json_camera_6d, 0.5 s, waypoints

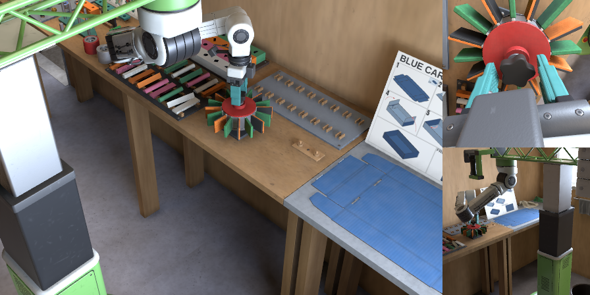R 55 -160 1778, 1 76 65, -31 62 -72, 56. Base. Camera 1161, -1 -76 -65
{"arm": {"position": [0.055, -0.160, 1.778], "rotation": [0.950, 0.194, -0.246, -0.313, 0.622, -0.717], "gripper": 0.056}, "base": [0.000, 0.000, 0.000]}

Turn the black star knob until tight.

{"arm": {"position": [0.054, -0.160, 1.778], "rotation": [0.660, -0.500, 0.561, 0.752, 0.425, -0.504], "gripper": 0.056}, "base": [0.000, 0.000, 0.000]}
